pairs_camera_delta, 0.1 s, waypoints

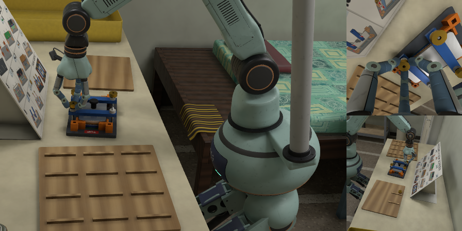R -283 -36 1624, -11 87 48, 93 -8 36, 20, tips 0 -18 147, 16 9 146, -15 9 146. Base. Camera 837, 11 -88 -47

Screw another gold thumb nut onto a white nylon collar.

position x=+0 y=+1 z=+0 rotation rx=+0.6 ry=-4.8 rz=-2.6 grip=-14 thumb thumb_x=+0 thumb_y=-1 thumb_z=+0 index index_x=-1 index_y=+0 index_z=+0 middle middle_x=+1 middle_y=+0 middle_z=+0 | base forward=+0 left=+0 turn_left=+0.0
